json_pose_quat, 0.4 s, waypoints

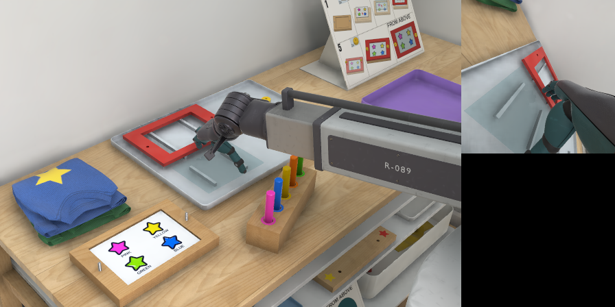R 714 1 38, -3 -39 -92, 100 -1 -2, 93, tips 15 -24 115, 21 117 111, 4 119 115, -12 118 111, -28 114 89. Base. Camera -114 811 842, 58 -59 -56, -70 -72 3
{"arm": {"position": [0.714, 0.001, 0.038], "rotation": [0.133, 0.695, 0.690, -0.150], "gripper": 0.093, "thumb": [0.015, -0.024, 0.115], "index": [0.021, 0.117, 0.111], "middle": [0.004, 0.119, 0.115], "ring": [-0.012, 0.118, 0.111], "little": [-0.028, 0.114, 0.089]}, "base": [0.000, 0.000, 0.000]}

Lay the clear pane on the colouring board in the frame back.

{"arm": {"position": [0.714, 0.001, 0.036], "thumb": [0.015, -0.027, 0.114], "index": [0.021, 0.120, 0.108], "middle": [0.004, 0.122, 0.112], "ring": [-0.012, 0.121, 0.109], "little": [-0.029, 0.116, 0.087]}}
